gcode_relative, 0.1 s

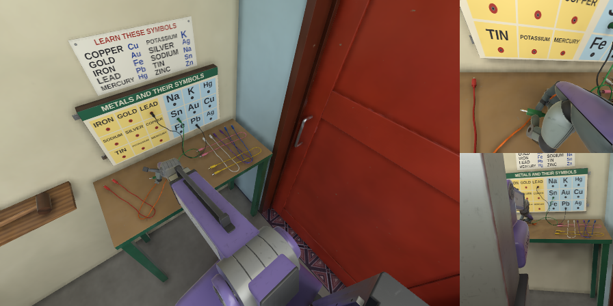R 664 -24 37, 20 44 -88, 81 -58 -11, 0, tips 18 36 105, 19 58 104, 7 32 72, -8 29 65, -17 31 57. Base. Camera 13 116 855, 48 -46 -74, -69 -72 0

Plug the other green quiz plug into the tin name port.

G91 G1 X-2.6 Y2.3 Z3.3 A1.9 B1.1 C-1.9 S0.2
